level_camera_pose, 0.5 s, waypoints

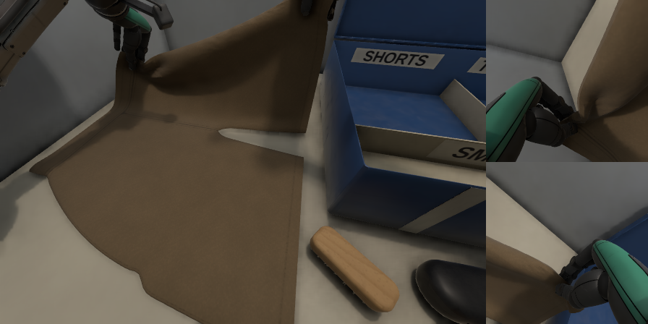R 103 52 382, 0 100 0, 16 0 99, 0, tips 17 36 125, 21 52 126, 8 50 126, -12 47 122, -28 49 109. L -263 174 473, -45 89 10, -17 3 -99, 1, tips 15 -35 125, 22 -51 126, 4 -52 126, -13 -48 122, -28 -49 109. Base. Head 0 22. Camera 264, 0 76 65, 100 0 0
R526513346500600500516500599000t500500500i500500500m500500500r500500500l500500500 L434544368455589510483503401001t500500500i500500500m500500500r500500500l500500500 B500500500 E500500

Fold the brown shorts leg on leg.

R526513346500600501516500599000t503537481i498479490m497489494l500501500 L434544368455589510483503401000t505462481i496523489m501510495 B445511500
